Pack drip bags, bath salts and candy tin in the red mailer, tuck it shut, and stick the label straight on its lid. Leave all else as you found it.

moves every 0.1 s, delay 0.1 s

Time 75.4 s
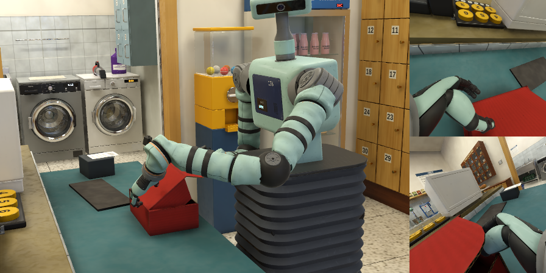C512 R466622651432529433430500571000t511533604i514546606m505537555e544621728 L457617603515556582574439528055t513494604i518427605m503427605e540588556

L486505539
L490504532
L494503523
L497501512
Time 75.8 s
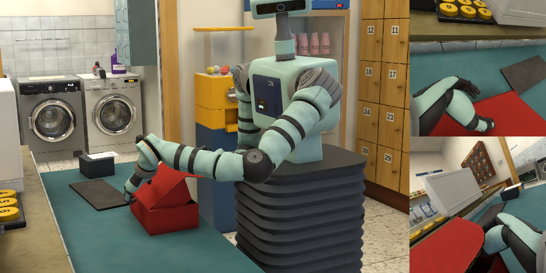C512 R466622651432529433430500571000t511532604i514546606m505537555e544621728 L451620617515557581574439529055t513494604i518427605m503427605e534588565

hold
Rt501506498
hold
Rt501505499i501495499 L501499500
Rt500502500i500498500 L502503500501500499500
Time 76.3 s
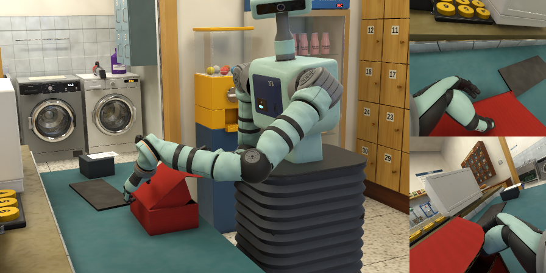C512 R466622651432529433430500571000t511532604i514546606m505537555e544621728 L451620618514557581574439529055t513494604i518427605m503427605e533589565

Rt499500500i500501500 L503507500
Rt499499500 L504507500501499499500
Rt500498500i500502500 L505506500500499498500
Rt500498500i500503500 L504503500
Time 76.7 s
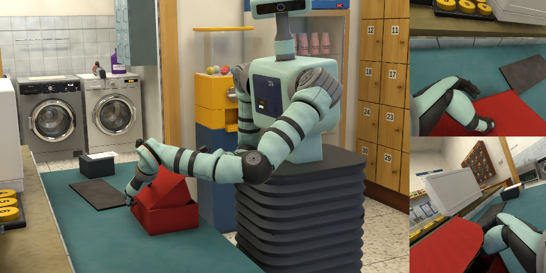C512 R466622651432529432429500571000t511530605i514546606m505537555e544621729 L452623618515555582572437529055t514494604i518427605m503427605e534590566

R502498500t500494500i499510500m500500501 L503501501500500500500
R509497504t501489499i498516498m500499504e512500501
R517496509t501500500i499504498m500500505e523499504 Lt497500500
R521493514501498501500t501498500i499501499m500500504e524496513
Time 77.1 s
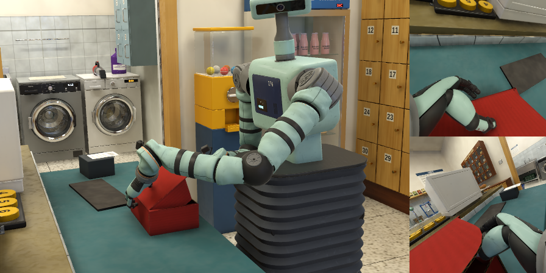C512 R469622652433529432429500571011t512523604i513557605m505536558e549621730 L453624618515555582572437529056t515495604i518427605m503427605e535590565

R520491517503495503500t501494500i500503500m500500503e524493520 Lt496499501
R511488516505490505500t501487500i500510500m500500502e516491524
R501486514507487507500t501483500i500514500m500500502e504491527 Lt496498500
R497485513507485508500t500482500i500516500e494490531 Lt496498500
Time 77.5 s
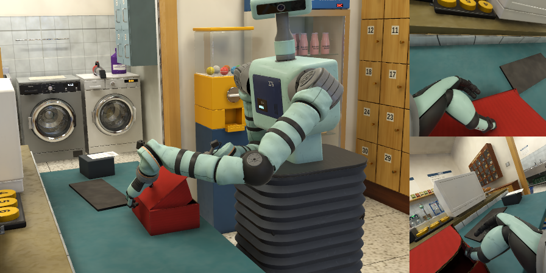C512 R474617659440530426421490560024t513514605i513564605m505537561e556617740 L453623618515555582572437529056t514496605i518427605m503427605e535590565

R497485513507485508500t500489500
R497485513508485508500t500495500 Lt495497500
R497485513508485508500
R497485513507485508500 Lt495496499
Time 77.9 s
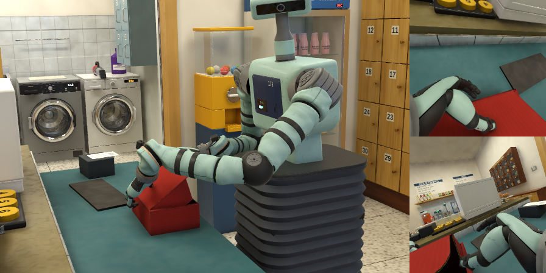C512 R473611664455533417411474538040t513503605i513575605m505537562e547610757 L453623618515555582572437529057t513496605i518427605m503427605e534590565

R498485511507485508500e471471537
R498485508507486508500 Lt496495499
R498485505507486507500
R499486501508485507500 Lt496495500
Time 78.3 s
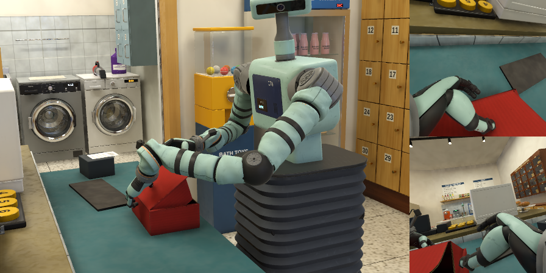C512 R472605668470538413409461514040t513503605i513575605m505537562e534598771 L453623618515555582572437529056t513496604i518427605m503427605e534590565

R500487497508485508500
R501488493508485508500
R501489489508485508500 Lt496495500
R502489486507485508500e465477503
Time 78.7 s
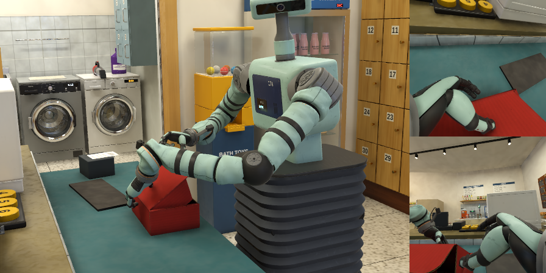C512 R472601665485546413414450488040t513503605i513575605m505537562e521587776 L453623618515555582572437529056t513495604i518427605m503427605e535590565

R503489485507485507500e464476500
R503489484508486507500 Lt496494500
R503489484508486508500
R503489484508485508500
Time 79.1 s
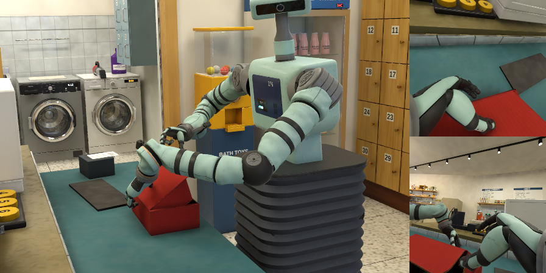C512 R474597659497555416426443465040t513503605i513575605m505537562e506577774 L453623618515555582572437529055t513495604i518427605m503427605e534590565

R502489484508484507500
R503489484508485507500
R503489482508485508500
R505490477508485507500
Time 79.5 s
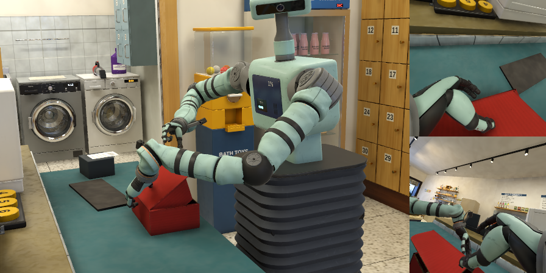C512 R475594651509565424444440443040t513503605i513575605m505537562e493565769 L453623618515555582572437529055t513494604i518427605m503427605e535590565

R508493472507487506500
R511500467505491505500
R514506463
R515508462501498501500e475509461
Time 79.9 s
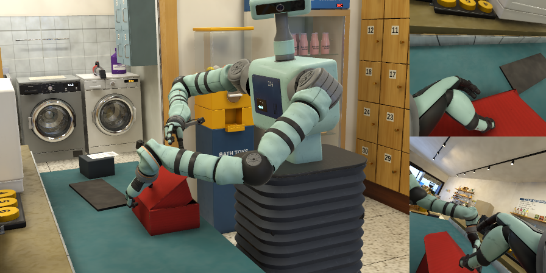C512 R480594637514570430456441432040t513503605i513575605m505537562e479561755 L453623618515555582572437529055t513494604i518427605m503427605e535590565

R514510465e480511462
R510513476
R505517488
R500518495500501500500
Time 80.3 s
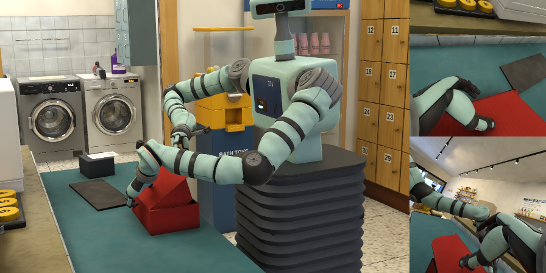C512 R484601626514571431457441431040t513503605i513575605m505537562e474568743 L453623618515555582572437529054t513494605i518427605m503427605e535590565

R497519498500502500500
R494518498500504500500 Lt496497500
R490517497500506500500 Lt498499500
R487515496500506500500t497501500
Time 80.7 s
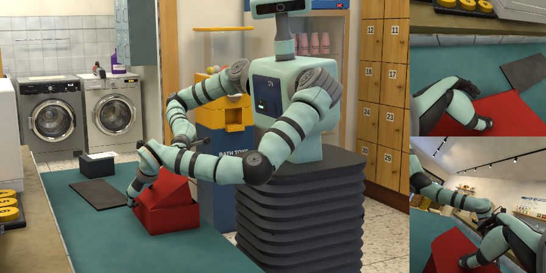C512 R481609625511571430453442434041t516502605i513575605m505537562e477576742 L453624618515555582572437529051t510491605i518427605m503427605e535590565

R484512495500506501500t496502500 Lt500501500
R483508495500505501500t495503499 Lt500502500
R485504495500503501500t493503499 Lt500503500
R491502497t492504500e497500495 Lt502503500m500503500
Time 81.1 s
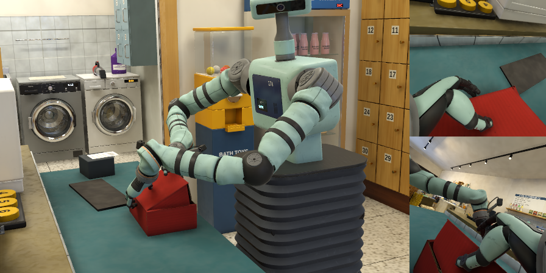C512 R475613623507571430449442437043t518500604i513575605m505537562e478580740 L453623618515555582572437529054t510492605i518427605m504424605e535590565

R496500499t491505500e498499497 Lm499504500
Rt491506500 Lm499505500
Rt491506500 Lt501501500m499506500
Rt491507500
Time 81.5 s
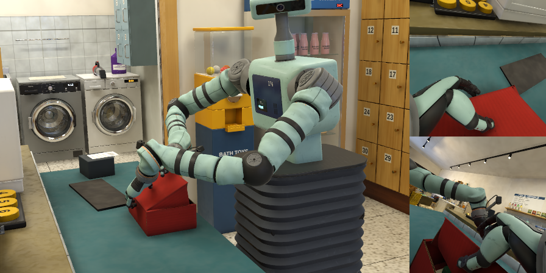C512 R474613623506571430449442437042t515501604i513575605m505537562e478579740 L453624618515555582572438529056t512494605i518427605m504424605e535590565

Rt491507500 Lm499507500
Rt491507500 Lm498508500
Rt491506500
Lm498509500
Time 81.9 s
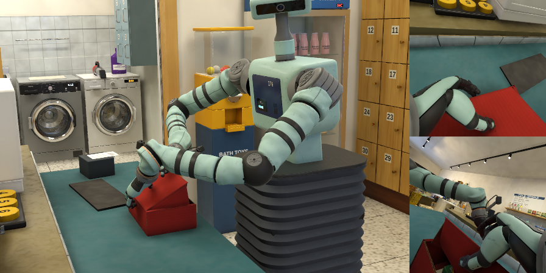C512 R474613623506571430449442437040t513503604i513575605m505537562e478579740 L452624618515555582573438529056t512494605i518427605m504424605e535590565

Lm498510500
hold
Lm498510499
R500501500 L503500501499500502500m499511499
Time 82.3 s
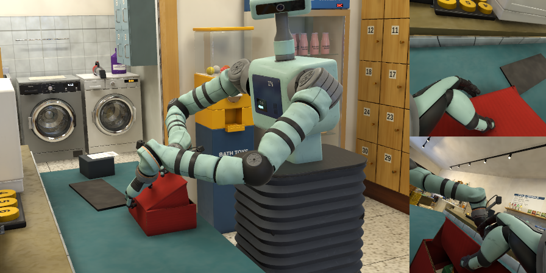C512 R474613623506571430449442437040t511503604i513575605m505537562e478579740 L452624618515555582573438529056t512494605i518427605m504424606e535590565

R501505500500500501500 L503500501498500505500m499511499e506507502
R502508500 L503501501497500509500
R504509500t497504500 L504502502495500513500
R505508501 L505502502495500514500t497498500
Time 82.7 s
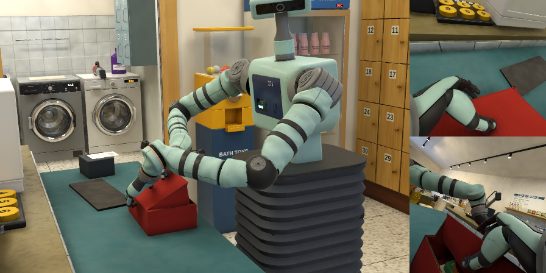C512 R475617623505571430449442437039t509504604i513575605m505537562e480582740 L452624617507561579580450532055t516496605i518427605m503430605e539594565

R505506501t499503500 L505503503496500511500t496497500m500505499
R507500503 L504504503496500509500t495497500m500504499
R511492507500500500500t501503500 L504504503496500509500t493497500m500503499
R510485514t501504500 L505504504495500511500t492496500m500501499
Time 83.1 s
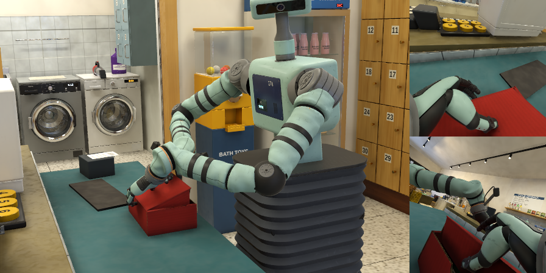C512 R478618625505571430449442437040t509503604i513575605m505537562e481584742 L453625617498566575587463534055t517497604i518427605m503432605e544597564

R505479521t501504500 L506505504494500513500
R498474528t501504500 L505505503494500515500t491496499m500500499
R493471535499501500500t502500500e505469533 L505505502495500515500t491496499m501499500
R488474541499504501500t502497500 L505504502495500513500
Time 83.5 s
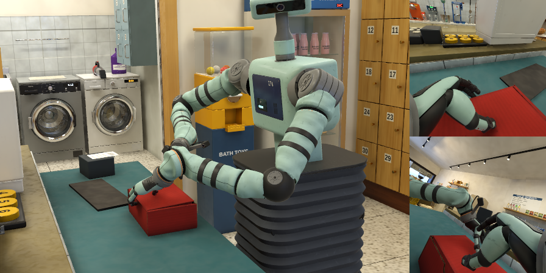C512 R477608637504571429448441438037t511506604i513575605m505537562e482574754 L454627618485570570592484536053t513494604i518427605m503430604e550603565

R485481544499507503500 L504504502496500511500m501499501
R483487545498511504500 L502505502497499507500t492498500m500499501
R481493546497514505500e535495533 Lt490499500m500499501
R480497546497515506500e535496529 L499500502499500502500m500499500
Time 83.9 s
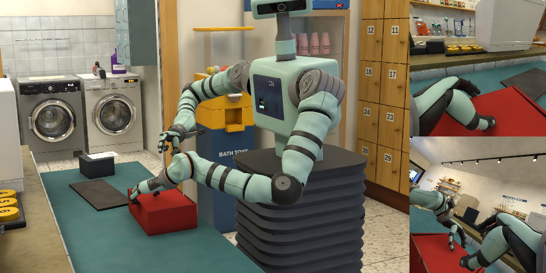C512 R468602657489569428442437448039t513504604i513575605m505537562e495567770 L455626618478570567593494537052t516493604i518427605m504428605e553605566

R481497544497515506500e533496524 L498491502t490497500i500501500m500501500
R485497536497513505500e525495517 L502482495499499502500t496494500i500506500m500505500
R490497525498510503500e517496511 L508476485499498502500t502495500
R495497514499506502500e510499505 L515475474499497502500t505496500i500505500m500505500
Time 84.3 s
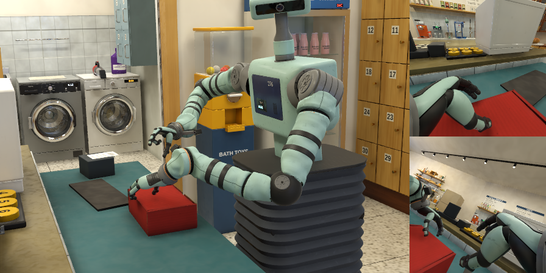C512 R460601672472565429438432461040t513504604i513575605m505537562e505564779 L456620616476571566592496538044t510488604i518431605m504432605e554604563

Re504501502 L521475465500497502500t503496500i500505500m500505500
L524476462500497502500t501496500i500505500m500505500
L524478463499497502500t500496500i500505500m500505500
L520481469499497501500t500496500i500505500m500505500
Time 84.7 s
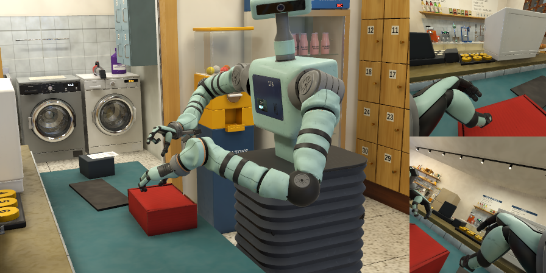C512 R459601674470565430438431463040t513504604i513575605m505537562e507564779 L465610600470571564590499543034t513484604i518437605m504437605e565600552

L514486478500498501500t500496500i500505500m500505500
L508492488t500496500i500505500m500505500
L504496495t500496500i500505500m500505500
Lt500496500i500505500m500505500
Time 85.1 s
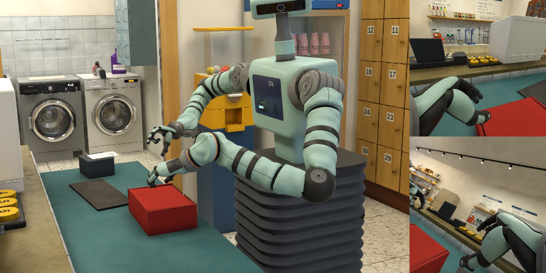C512 R459601674470565430438431463040t513504604i513575605m505537562e507564779 L469606594468571563590500544024t513480604i518443605m504444605e570597548

Lt500496500i500505500m500505500
Lt500496500i500505500m500506500
Lt500496500i500505500m500506500
Lt500495500i500505500m500506500
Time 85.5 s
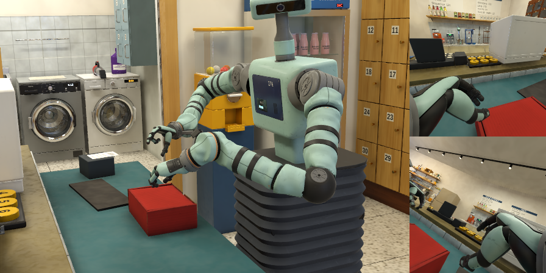C512 R459601674470565430438431463040t513504604i513575605m505537562e507564779 L469606594469571563590500544013t513475605i518449605m504450606e570597548

Lt500495500i500505500m500506500
Lt500495500i500505500m500506500
Lt500495500i500505500
L501499500t500495500i500505500
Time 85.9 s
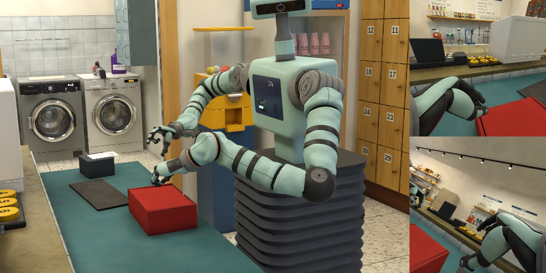C512 R459601674470565430438431463040t513504604i513575605m505537562e507564779 L469606594469571563590500544001t513470605i518455606m504457606e570597548

Rt500498500i500502500m500500503 Lt500495500
Rt500494500i502506500m499503517 Li500502499m500501499
Rt500490500i503510500m498521536 Lt500495499i500504499m500502499
Rt500489499i504509500m498542538 Lt500495498
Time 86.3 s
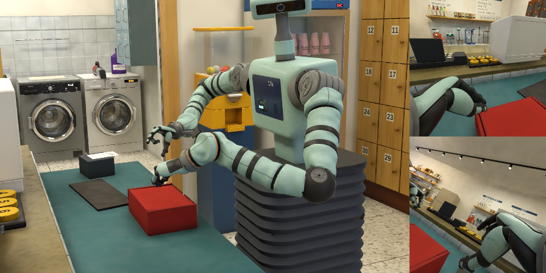C512 R459601674470565430438431463050t512498604i515582606m504540582e507564779 L469606594469571563590500544000t513466605i518457606m504458605e570597548

Rt500492499i503507499m499548524
Rm500528507
Rm500517500
hold
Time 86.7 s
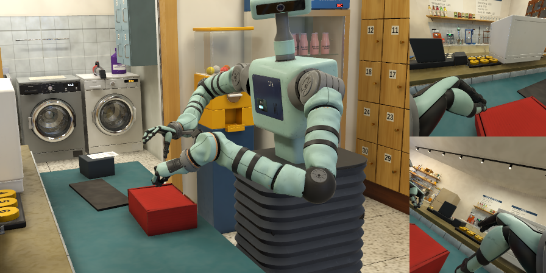C512 R459601674470565430438431463080t512490603i517588604m503584606e507564779 L469606594469571563590500544000t512466604i518458606m504459605e570597548

hold
hold
Re508511501
Re516522501
